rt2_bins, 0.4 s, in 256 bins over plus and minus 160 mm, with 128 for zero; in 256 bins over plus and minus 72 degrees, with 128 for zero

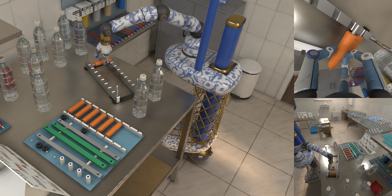R 445 491 85, 20 -6 -98, 92 -33 21, 18, tips 0 -27 147, 6 10 141, -6 10 141. Base. Camera -627 1692 1200, 39 -65 -66, -81 -58 9

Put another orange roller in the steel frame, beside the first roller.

0 128 129 112 128 128 127 250 128 128 128 128 128 128 128 128 128 128 128 128
